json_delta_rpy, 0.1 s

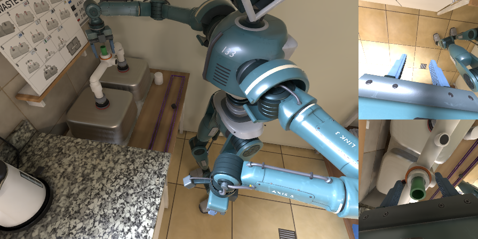R 520 -440 346, 0 1 -100, -97 -25 0, 75. L 246 376 300, 0 -1 -100, -52 -85 0, 53. Base. Camera 416 543 927, -19 -62 -77, -96 27 2

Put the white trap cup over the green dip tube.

{"right": {"position": {"x": -2.6, "y": 1.4, "z": 20.2}, "rotation": {"roll": -2.8, "pitch": -0.6, "yaw": 2.0}}}
